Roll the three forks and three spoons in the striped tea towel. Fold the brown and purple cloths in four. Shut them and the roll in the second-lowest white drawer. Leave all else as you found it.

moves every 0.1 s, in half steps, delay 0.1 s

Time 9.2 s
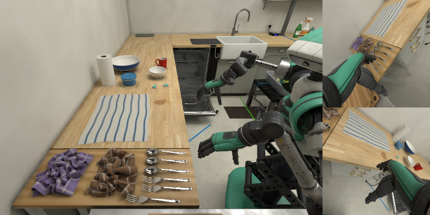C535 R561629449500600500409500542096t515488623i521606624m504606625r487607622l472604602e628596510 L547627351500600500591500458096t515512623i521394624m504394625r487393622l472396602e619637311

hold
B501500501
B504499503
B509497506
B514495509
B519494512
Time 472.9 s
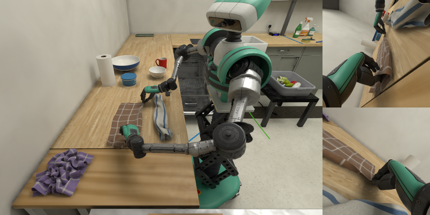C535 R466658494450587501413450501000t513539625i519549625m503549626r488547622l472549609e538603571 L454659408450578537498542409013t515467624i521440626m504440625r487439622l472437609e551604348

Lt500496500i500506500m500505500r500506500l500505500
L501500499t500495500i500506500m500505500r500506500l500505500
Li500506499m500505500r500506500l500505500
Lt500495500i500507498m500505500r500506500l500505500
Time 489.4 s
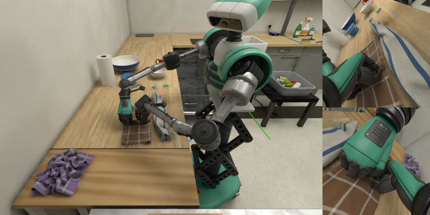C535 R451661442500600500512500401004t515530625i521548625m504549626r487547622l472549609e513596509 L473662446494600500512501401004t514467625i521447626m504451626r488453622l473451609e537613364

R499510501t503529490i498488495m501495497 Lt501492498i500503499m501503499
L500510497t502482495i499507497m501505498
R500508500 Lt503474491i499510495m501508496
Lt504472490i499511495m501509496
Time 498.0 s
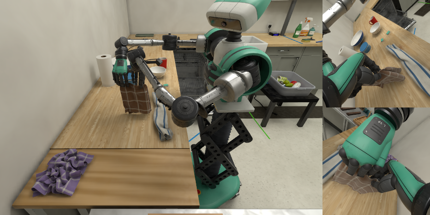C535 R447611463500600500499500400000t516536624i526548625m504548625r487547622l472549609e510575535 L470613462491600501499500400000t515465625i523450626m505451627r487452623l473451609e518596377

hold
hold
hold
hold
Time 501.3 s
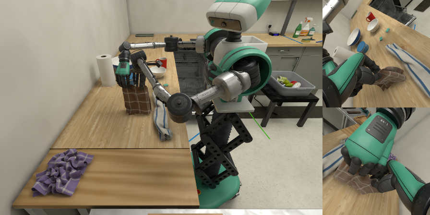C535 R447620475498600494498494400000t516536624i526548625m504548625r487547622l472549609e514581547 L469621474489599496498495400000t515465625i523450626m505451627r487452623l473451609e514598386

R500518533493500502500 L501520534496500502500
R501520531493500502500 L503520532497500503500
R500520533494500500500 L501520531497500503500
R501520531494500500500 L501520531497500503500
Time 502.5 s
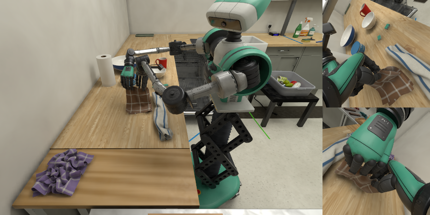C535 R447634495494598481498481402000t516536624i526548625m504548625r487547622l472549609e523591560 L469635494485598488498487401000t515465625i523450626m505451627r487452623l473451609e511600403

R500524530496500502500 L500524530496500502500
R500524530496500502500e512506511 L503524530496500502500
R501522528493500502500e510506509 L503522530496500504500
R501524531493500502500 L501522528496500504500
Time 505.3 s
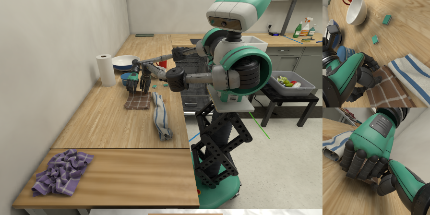C535 R447656524489591460498460409031t515524624i522569626m504571626r487571623l471570610e529602561 L469657523479594474498473404029t515476624i521431626m504433625r487432622l472428610e516593439

Rt500499500m500501500 L501498501
hold
hold
hold
R500476500504500498500 L500476497504498498500
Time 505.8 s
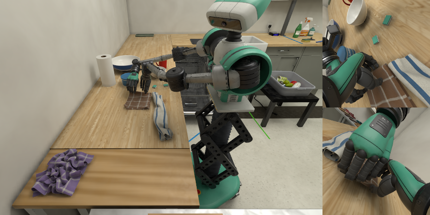C535 R447655524489591460498460409037t515521624i521573625m504573625r488573622l473575610e529602561 L469656523479594474498473404037t515479624i521427625m504427626r488427621l473425609e516593439

R499452499510502498500 L498452496510496498500
R497436497515506498500 L497436489514492497500e477478454
R497438497517508496500 L496436480515488495500e474470446
R497452497513514495500 L493450469513482495500e476476443
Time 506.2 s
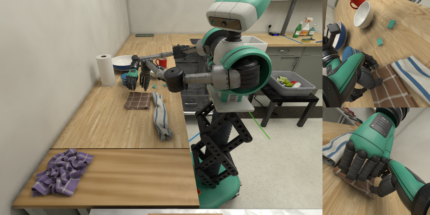C535 R447648524490593466496465406037t515521624i521573625m504573625r488573622l473575610e531599565 L469649522481596479501479402037t515479624i521427625m504427626r488427621l473425609e513591433

R497474497508518497500 L488468459511476497500e480486439
R496486499506522497500e518484525 L484480447508474497500
R496488499506522497500 L477482433507474498500
R496488496507524495500 L475484418507472498500
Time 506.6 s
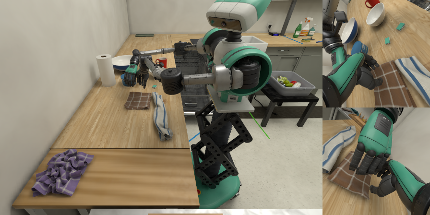C535 R446641524489596474484473405037t515521624i521573625m504573625r488573622l473575610e533594571 L467641514486598485516487402037t515479624i521427625m504427626r488427621l473425609e508587420

R497490494507524495500 L473486408508472500500
R495490493506522497500 L470488399507474498500
R494492495506522497500 L466490395507474498500
R494494495506522497500 L464492394507474498500
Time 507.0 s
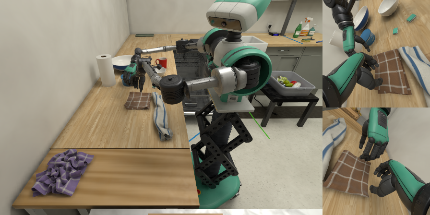C535 R445639523488597481467478408037t515521624i521573625m504573625r488573622l473575610e536592574 L461638496489599489535493406037t515479624i521427625m504427626r488427621l473425609e508588401

R494496497507522495500 L466494392507472498500
R496498496507522495500 L464496394507472498500
R494496495506524497500 L465496397507474498500
R495498493506524497500 L465498402506474500500
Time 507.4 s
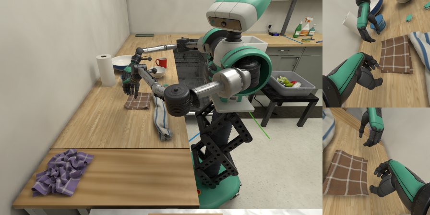C535 R443638523489598487452483414037t515521624i521573625m504573625r488573622l473575610e537590575 L454636474491599492553498415037t515479624i521427625m504427626r488427621l473425609e513589383

R496498496504524496500 L466498409506472500500
R496498496504524496500 L467500412506472500500
R496498496501526496500 L464500412504472501500
R494500495501526496500 L462502411503472503500e524494462
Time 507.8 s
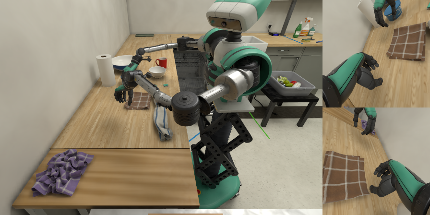C535 R442638522490599492437487424037t515521624i521573625m504573625r488573622l473575610e538588576 L447636454493600496568502427037t515479624i521427625m504427626r488427621l473425609e519590371

R494500495501526496500 L462504408503472503500e524494465
R495500493503526494500 L461504407503472503500e524496468
R494498495503526497500 L459506408504472501500e517496475
R494498495503526497500e491484498 L458506410504472501500
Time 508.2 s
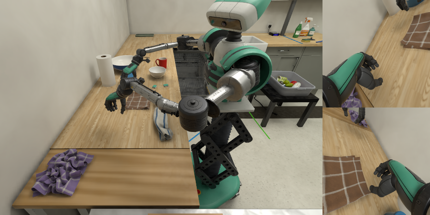C535 R441638521492600494423490437037t515521624i521573625m504573625r488573622l473575610e538586576 L439637435492600497582505442037t515479624i521427625m504427626r488427621l473425609e524589364

R494500495501526496500e494488497 L458506413504472501500
R495498493501526496500e491492495 L458508413503472503500
R495500493503526494500 L458510415503472503500
R494498495501526496500 L460512417503472503500
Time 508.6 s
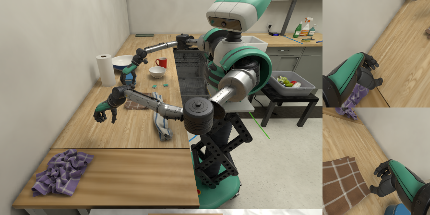C535 R440638520494600496412493452037t515521624i521573625m504573625r488573622l473575610e536584576 L430639417492600498591507460037t515479624i521427625m504427626r488427621l473425609e526588360

R493498493503528497500 L460512420503472503500
R493500493503528497500 L460514425503472503500
R494500492503526494500 L462516429504472501500
R494500495503526494500 L462516435503472503500
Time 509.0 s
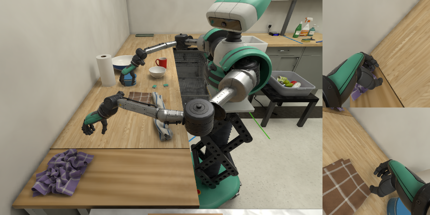C535 R439638518497600499405496470037t515521624i521573625m504573625r488573622l473575610e534583574 L421641400491600499598509480037t515479624i521427625m504427626r488427621l473425609e527590361

R493498493501526496500 L463520439503474503500
R493498493501526499500 L467534448503476503500
R491498492501526499500 L470550456501478501500
R493500493501522499500 L476554470499484501500
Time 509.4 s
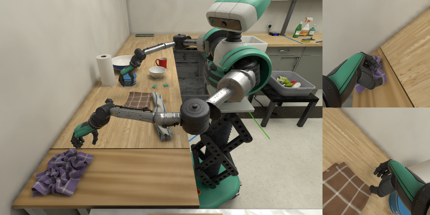C535 R438637517500600499401500489037t515521624i521573625m504573625r488573622l473575610e530583571 L413646387490599500599510499037t515479624i521427625m504427626r488427621l473425609e524592364

R494500495500516500500 L484546479499490501500
R500500497501508501500 L491528489
R501498499
R501498499500500500500
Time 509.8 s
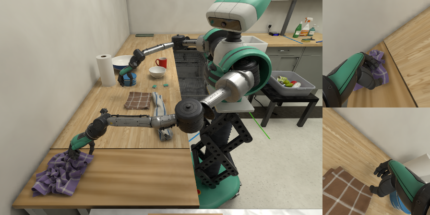C535 R436638516500600500400500501037t515521624i521573625m504573625r488573622l473575610e528584568 L409656382490599500599510507037t515479624i521427625m504427626r488427621l473425609e521595370

hold
L500502500
L499512501500498497500
L497522503
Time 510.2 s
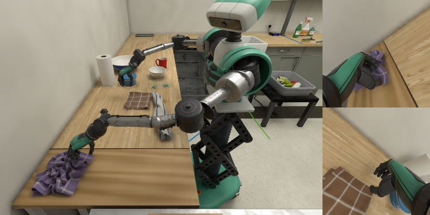C535 R436637516500600500400500501037t515521624i521573625m504573625r488573622l473575610e528584568 L409656382489599499599511507037t515479624i521427625m504427626r488427621l473425609e521595370

L496526502500500494500
L497526500
L497516500500500497500
hold
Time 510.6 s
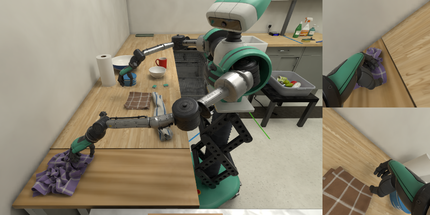C535 R436638516500600500400500501037t515521624i521573625m504573625r488573622l473575610e528584568 L409661382493600499599507507037t515479624i521427625m504427626r488427621l473425609e519597374

hold
L500498500
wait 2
L500502500
L500506500
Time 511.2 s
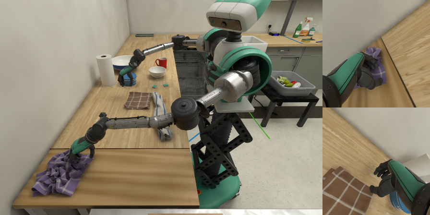C535 R436637516500600500400500501037t515521624i521573625m504573625r488573622l473575610e528584568 L409662382493600499599507508037t515479624i521427625m504427626r488427621l473425609e519597375

L500508500
L500508500
R500500500 L500510500
hold
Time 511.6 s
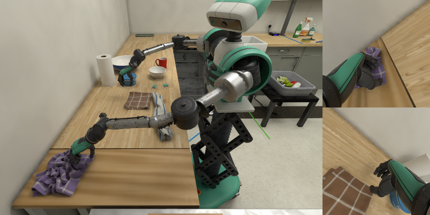C535 R437637516500600500400500501037t515521624i521573625m504573625r488573622l473575610e528584568 L408662382493600499599507508037t515479624i521427625m504427626r488427621l473425609e518597376

Lt501499501
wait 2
Lt501494500i500505500m500506500r500505500l500506500
L500510500
Lt501494500i500505500m500506500
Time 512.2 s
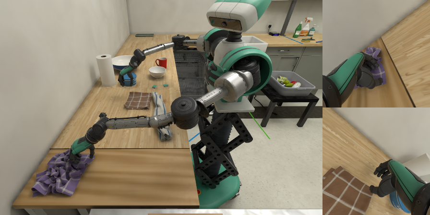C535 R437637516500600500400500501037t515521624i521573625m504573625r488573622l473575610e528584568 L408662382493600499599507508035t514479625i521428625m504428626r488428621l473426609e518597376

L499508499t500494500i500505500m500506500r500505500l500505500
Li500505500m500506500l500505500
Lt500494500i500505500m500506500r500505500
L500510500t500495500i500505500m500506500r500505500l500504500
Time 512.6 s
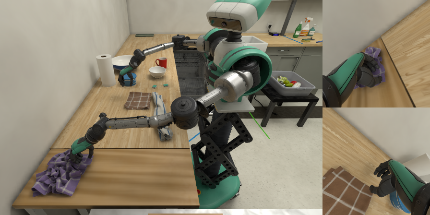C535 R437637516500600500400500501037t515521624i521573625m504573625r488573622l473575610e528584568 L408662382493600499599507508022t515472625i521435625m504437626r488435621l473434609e518597376

Lt500494500i500505500m500506500l500504500
Lt500494500i500505500m500506500r500505500l500504500
Lt501494500i500505500m500506500r500505500l500504500
Lt501494500i500505500m500506500r500505500l500504500
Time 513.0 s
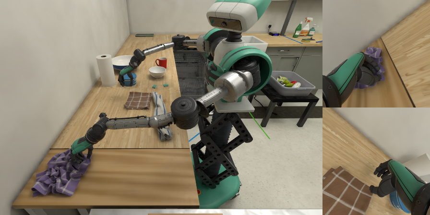C535 R437637516500600500400500501037t515521624i521573625m504573625r488573622l473575610e528584568 L408662382493600499599507508009t514467625i521441626m504444626r488440621l472439609e518597376

Lt501494500i500506500m500506500r500505500l500504500
Lt501493499i500506499m500506499r500505500l500504500
Lt501496499i500507499r500505500l500504500
Li500507499m500501499r500505500l500504500
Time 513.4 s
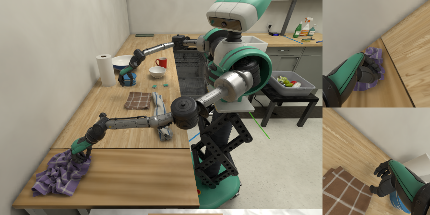C535 R437637516500600500400500501037t515521624i521573625m504573625r488573622l473575610e528584568 L408662382493600499599507508000t514462625i521446626m504450626r488446622l472443609e518597376

L501508499r500505500l500504500
Lt501490497i499505498m501504498l500505500
L501510499t502482494i498507497m501506498
Lt503476491i498510495m501507497
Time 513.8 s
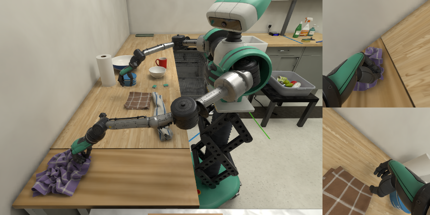C535 R437637516500600500400500501037t515521624i521573625m504573625r488573622l473575610e528584568 L408662382493600499599507508000t514462625i522450626m504451625r487452622l472449609e518597376

Lm501506497
Lt504480492i499507497m501506497
Lm500507497
hold
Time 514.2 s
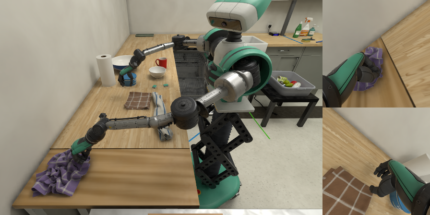C535 R437637516500600500400500501037t515521624i521573625m504573625r488573622l473575610e528584568 L408662382493600499599507508000t512457624i521454624m505452625r488453622l472451609e518597377

L500510500
hold
hold
L499510499
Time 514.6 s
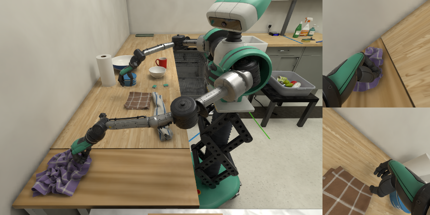C535 R437637516500600500400500501037t515521624i521573625m504573625r488573622l473575610e528584568 L408663382492600499599508508000t512457624i520453624m503453625r488453622l472451609e518597377

hold
hold
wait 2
L499508499
hold
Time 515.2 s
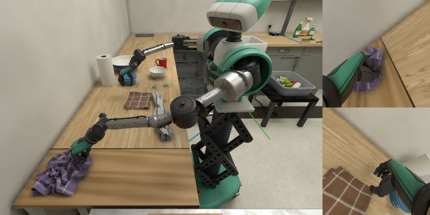C535 R437637516500600500400500501037t515521624i521573625m504573625r488573622l473575610e528584568 L408663382493600499599508508000t512457624i520453624m503453625r488453622l472451609e518597378

L499510499
hold
hold
hold
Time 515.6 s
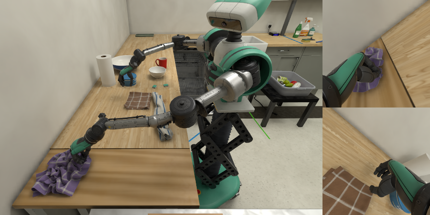C535 R437637516500600500400500501037t515521624i521573625m504573625r488573622l473575610e528584568 L407663382493600499599508508000t512457624i520453624m503453625r488453622l472451609e517597378

hold
L503492503500500500500
L505484507501500501500
L509476514502502504500i500508496
L512472522500502506500
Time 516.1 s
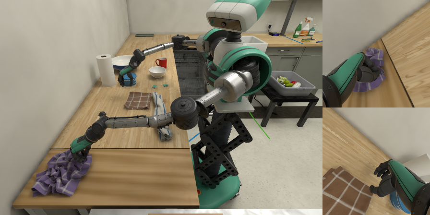C535 R436638516500600500400500501037t515521624i521573625m504573625r488573622l473575610e528584568 L408661383492600499599508508000t512456624i520453624m503452626r488453622l472451609e518597376

L514476529500504503500t505481492
L514486535t505481492
L513494539500504500500t502502501i499498500m501499499r500498500l500499500
L512498543500506500500t502500501i499499500m502498499r500496500l500496500
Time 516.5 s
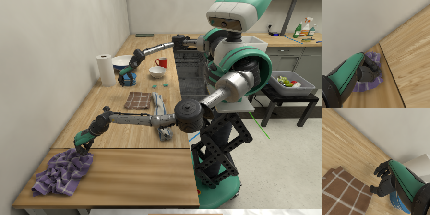C535 R437637516500600500400500501037t515521624i521573625m504573625r488573622l473575610e528584568 L411656389490599499599510505000t513454623i522452625m503452626r488453622l472451609e521596371

L513500548500506500500t502498500i499501500
L512498552500506500500t503492497i499505498m501502498
L512498558500506500500t502497499i499503499m500502499
L511498562501506499500t501500499i499502499m500501499
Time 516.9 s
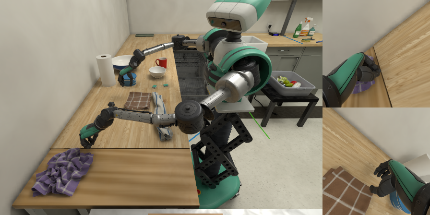C535 R436637516500600500400500501037t515521624i521573625m504573625r488573622l473575610e528584568 L413656400489599500599511501000t513455624i522449626m504449626r488449622l472447609e522597370

L511498553i500502499m500501499
L507498539500502500500e493496507
L504500520t502497499
L500498508
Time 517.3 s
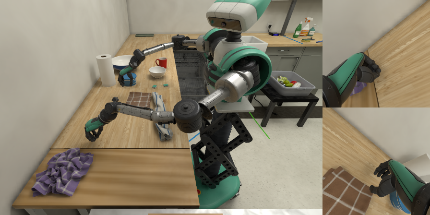C535 R436637516500600500400500501037t515521624i521573625m504573625r488573622l473575610e528584568 L415656410490599500599510499000t513456623i522449625m504449625r488449622l472447609e521597372

L501500501
Lt501498499
L500498497
L498494490t501504500i500496500m500496500r500495501l500495501
L498486479500500497500t501515501i501487502m500487501r500486501l499489501
